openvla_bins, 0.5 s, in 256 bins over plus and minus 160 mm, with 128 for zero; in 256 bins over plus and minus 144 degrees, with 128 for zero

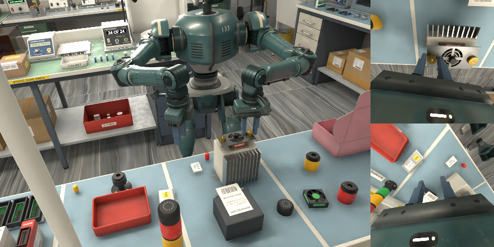R -16 42 892, 5 83 56, 32 -54 78, 40. L 225 27 970, 6 83 55, -100 9 -3, 28. Base. Camera 756, -5 -83 -55

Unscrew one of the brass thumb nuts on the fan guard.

128 128 128 128 128 128 93 128 128 129 131 175 160 66 128 128 128
